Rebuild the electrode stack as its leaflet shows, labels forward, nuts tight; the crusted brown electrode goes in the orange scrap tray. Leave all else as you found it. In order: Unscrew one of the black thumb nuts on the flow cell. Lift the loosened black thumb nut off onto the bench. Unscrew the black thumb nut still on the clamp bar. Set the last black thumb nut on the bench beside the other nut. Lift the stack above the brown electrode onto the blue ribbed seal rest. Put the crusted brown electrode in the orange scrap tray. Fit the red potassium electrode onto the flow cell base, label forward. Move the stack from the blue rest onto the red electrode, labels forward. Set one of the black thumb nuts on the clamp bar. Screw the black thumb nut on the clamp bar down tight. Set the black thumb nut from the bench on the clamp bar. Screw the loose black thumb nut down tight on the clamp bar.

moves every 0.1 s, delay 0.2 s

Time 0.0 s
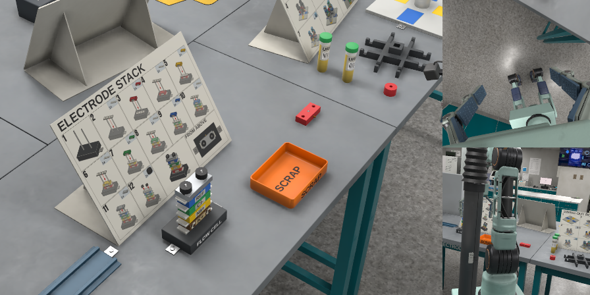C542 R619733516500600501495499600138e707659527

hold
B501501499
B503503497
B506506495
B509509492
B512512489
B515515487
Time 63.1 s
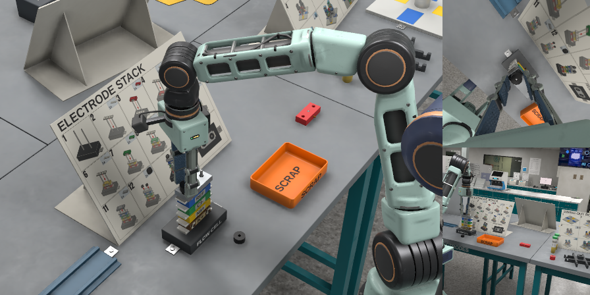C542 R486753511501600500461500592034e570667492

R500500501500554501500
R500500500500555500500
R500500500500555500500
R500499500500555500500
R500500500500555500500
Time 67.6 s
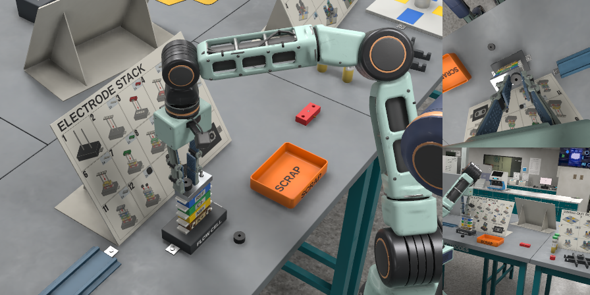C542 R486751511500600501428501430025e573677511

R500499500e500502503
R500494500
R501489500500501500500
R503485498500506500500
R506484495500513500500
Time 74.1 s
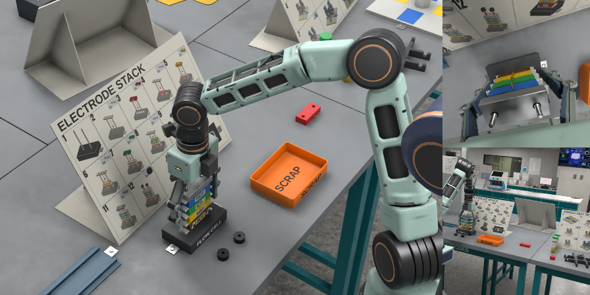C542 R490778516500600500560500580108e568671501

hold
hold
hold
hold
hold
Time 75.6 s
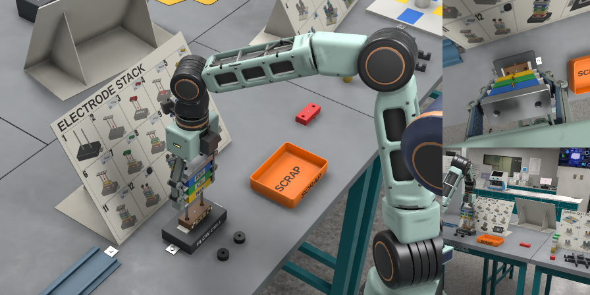C542 R490761516500600500560500580091e571668495

R497470498500498500500
R493478496500495500500
R489487493500492500500
R484495491500489500500
R479498489500486500500
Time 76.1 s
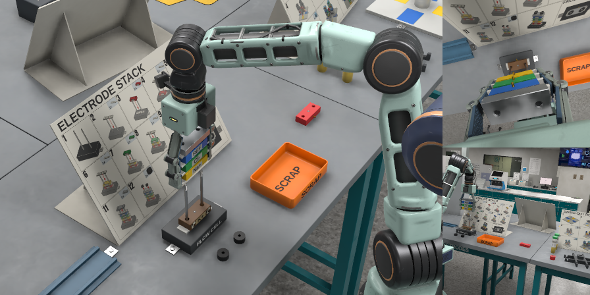C542 R488746515500600501556500583091e572666492

R475499487500484500500
R474499486500483500500
R473499485500482500500
R474499485500482500500
R473499485500481501500
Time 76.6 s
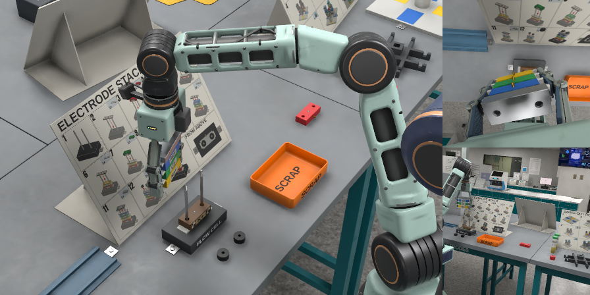C542 R473745508501600501526499596091e560672498

R473499485500481501500
R473499486500482500500e474518506
R473500486500482500500
R474501486500482501500
R474502485500482501500
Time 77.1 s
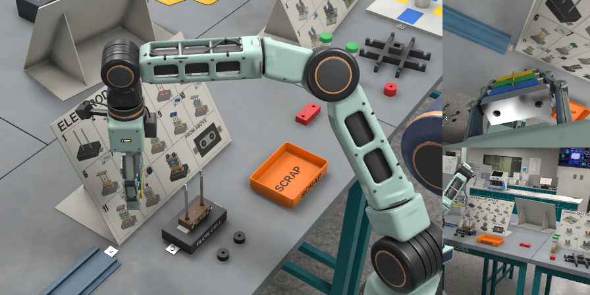C542 R458745500501600501491500600091e545681501

R475505486500482501500
R476508487500481500500
R477511488500481500500
R479515489500482501500
R482522490500482501500
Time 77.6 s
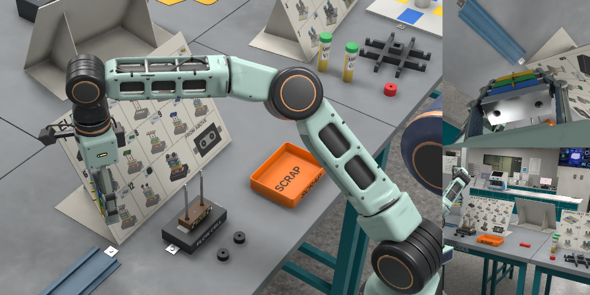C542 R446748493501600501460500592091e534689499

R485529492500482501500
R490536495500485501500
R495541497500487500500e495516512
R498543500500488500500e497516515
R499543500499489501500e499513513
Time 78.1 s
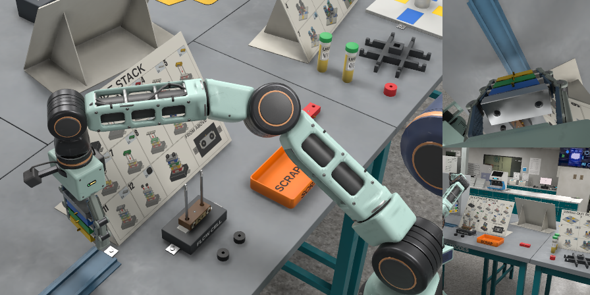C542 R438765489501600501433500574091e525697498

R501537500499491501500e499510510
R501529501500493500500e498510507
R500519500500496500500
R500512499500498500500
R501508500
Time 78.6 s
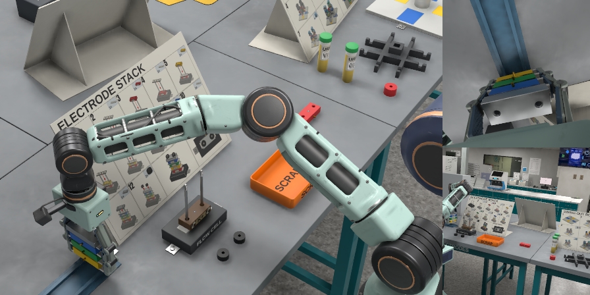C542 R438785489501600500421500561091e524705504

R500506500500499500517
R500503500
hold
hold
hold
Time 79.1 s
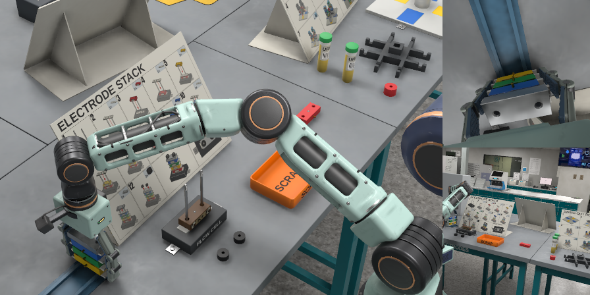C542 R438789489501600500420500560108e523707505

hold
R500493500
R500484500500501500500
R502470501500503500500
R505458502500505500500
R508447504500508500500e512480495
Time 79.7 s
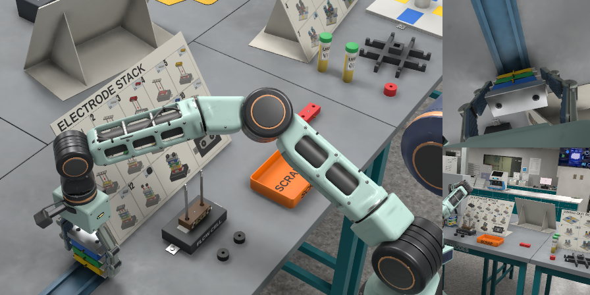C542 R438784489501600500421500561108e523705504

R512442506500512500500e514478495
R520443511500519500500e520474496
R528449515500525499482e527472498
R535463519500531499500e534471502
R541476521500535499500e541470504
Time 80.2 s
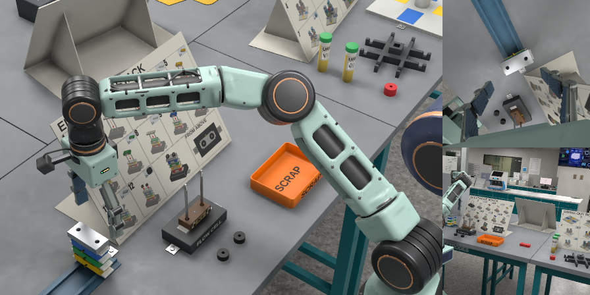C542 R447752494500600500443500582108e534690501

R543488523500536499500e544472502
R543493524500536499500e543474498
R543496524500537499500e542476493
R544496524500537499500
R542496523500535499500
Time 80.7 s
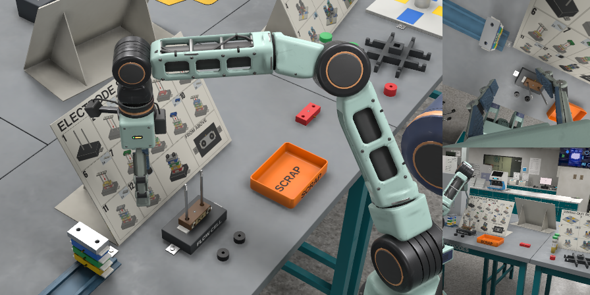C542 R468745505500600501501499600090e553677502

R539498521500533500500
R531507516500526500500
R521518511500517499500
R510534507500509499500
R503546503e497506513
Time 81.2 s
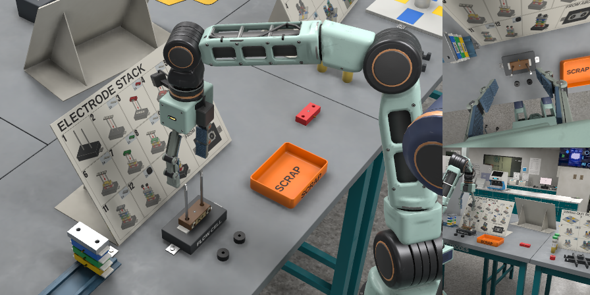C542 R488745515499600501556500583090e572666492

R500551500e493510518
R500551500
R501543500
R500533500500500500500
R500521500
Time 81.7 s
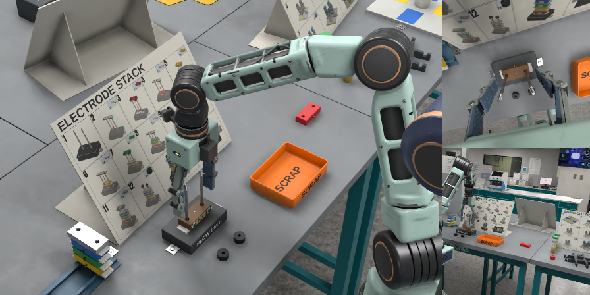C542 R490771516501600500560499580090e570669497

R500513500500500500470
R500505500
hold
hold
hold
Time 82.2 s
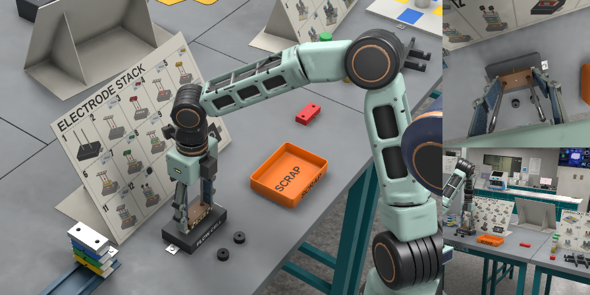C542 R490780516501600500560499580072e567672501

hold
hold
hold
R500493501
R500485500
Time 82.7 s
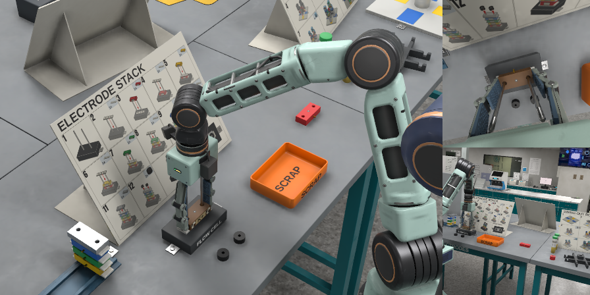C542 R490780516501600500560499580071e567672501

R500471500
R500459500e511491488
R500452500e511491487
R500449500e508492486
R501450500e506493487
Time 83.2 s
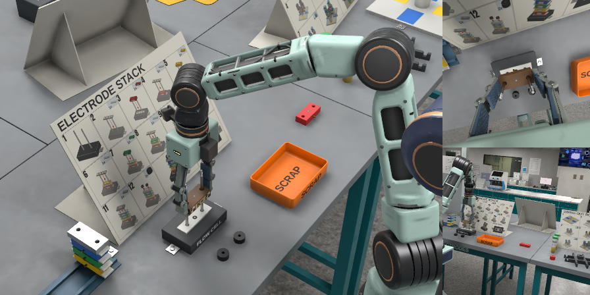C542 R490765516500600501560499580071e571669497

R503454501e505495489
R510468507
R520482514
R532493523
R542498530
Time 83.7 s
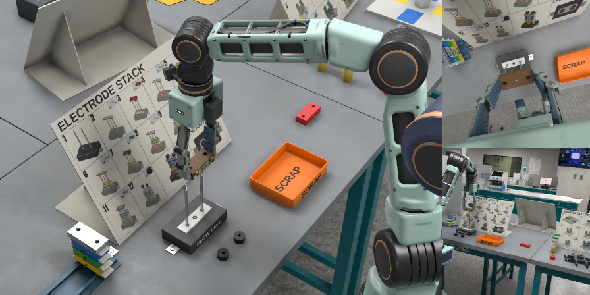C542 R493743519500600501560499580071e575665490

R549499535
R550499536
R550500536
R551503537
R548510535e511500501
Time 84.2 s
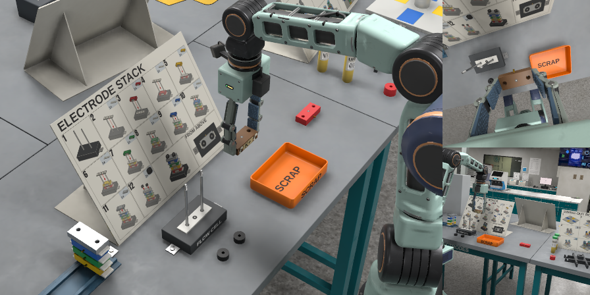C542 R517741536500600500560500580071e584661479

R546519533
R537534527
R527545520
R516550512
R507545505
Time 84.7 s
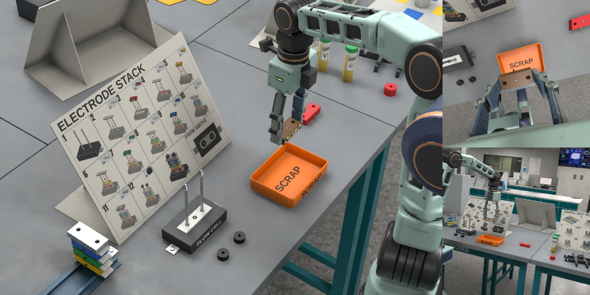C542 R542753552501600500560500580071e589661481

R501532501
R500519500
R499508500
hold
hold
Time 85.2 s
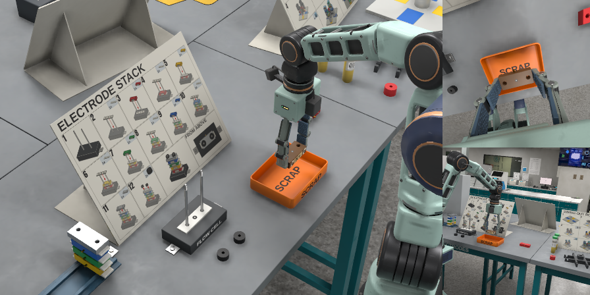C542 R545771555501600500560499580071e592664490

hold
R500505499e504501503
R500511499
R500520499
R500526499
R500526500
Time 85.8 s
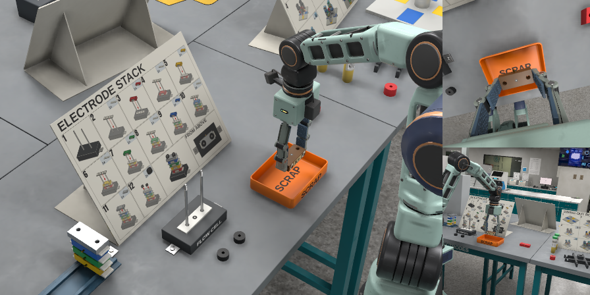C542 R545774554501600500560499580071e593665492

R500521500
R500514500
R500509500500500501515
hold
R500501500500500500500
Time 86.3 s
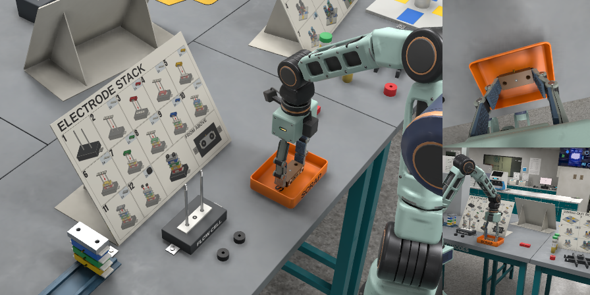C542 R545786554501600500560499580071e593668498

hold
hold
hold
R500494499
R500485500
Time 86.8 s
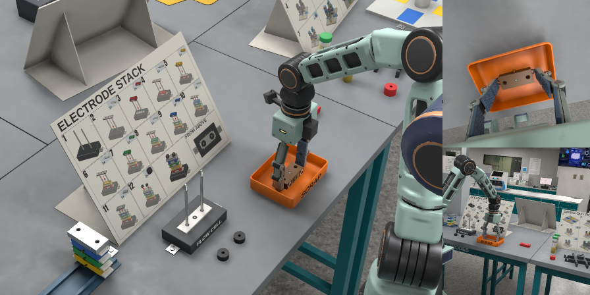C542 R545787554500600500560500580086e593668499

R500472501500501500500
R501464503500504500514
R502467508500514500500
R504478516500525500500
R506489524500535500500e501504511
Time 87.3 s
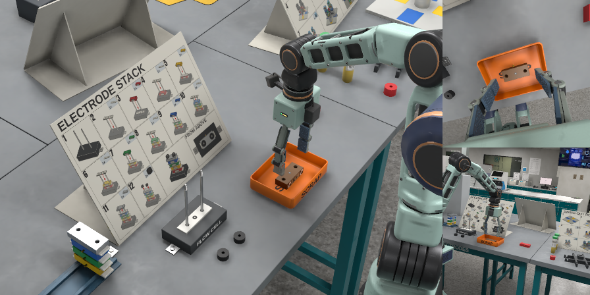C542 R545773556500600501567499574092e592664491

R507496528500542500500
R508500530500545500500
R508501530500545500500
R508501530500544500500
R508502531501545500500
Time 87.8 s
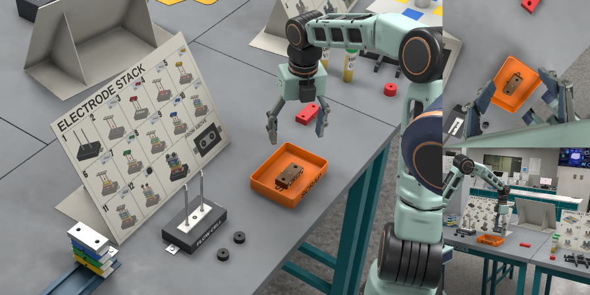C542 R549770569500600500599500514100e591667497

R508502530501545500500e496510517
R508501530501546500500e496511518
R508501529501545500500e494511517
R507502529501544500500
R507502530501545500500
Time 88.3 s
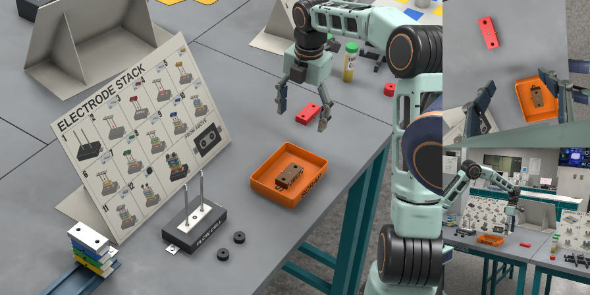C542 R554771587501600500569499428100e588674510

R508502530501545500500
R508501530501546500500
R508502530500546500500
R508504530501544501500e494519520
R507507528501541500500e496519519
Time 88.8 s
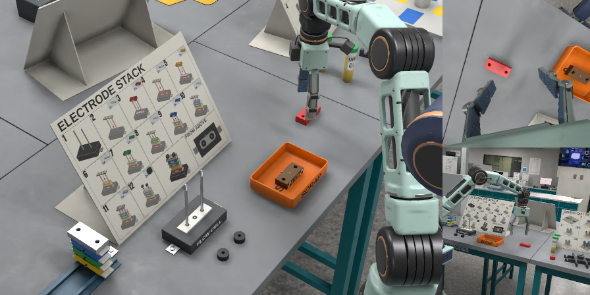C542 R558771601501600500498500400100e583681518

R507515522501533500500e495518517
R503523515501522500500
R502522507501511500500
R501516502
R500509500
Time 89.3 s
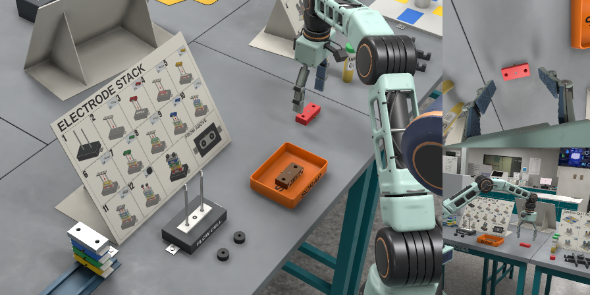C542 R561779613500600500442500419100e580691528

R500503500500500500500
R500500500
hold
R500501500500500500492
R501506499
